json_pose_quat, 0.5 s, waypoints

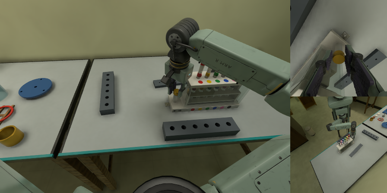R 649 95 94, 16 -5 -99, 31 95 0, 29. Base. Head 26 46. Camera 228 35 482, 62 30 -72, 44 -90 0
{"arm": {"position": [0.649, 0.095, 0.094], "rotation": [0.085, 0.156, 0.984, -0.011], "gripper": 0.029}, "base": [0.000, 0.000, 0.000], "head": [0.453, 0.803]}

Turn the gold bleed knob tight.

{"arm": {"position": [0.655, 0.102, 0.095], "rotation": [0.066, 0.632, 0.770, -0.057], "gripper": 0.025}}
